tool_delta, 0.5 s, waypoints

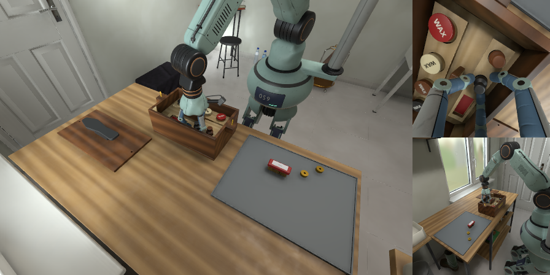R -31 466 505, 5 99 9, -52 11 -85, 35, tips 0 -22 147, 23 13 146, -25 13 146. Base. Camera 561, 1 72 69, 100 -1 0

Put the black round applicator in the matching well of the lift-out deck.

R515494433499500500499t500498500i499501500m504500500 B500500500
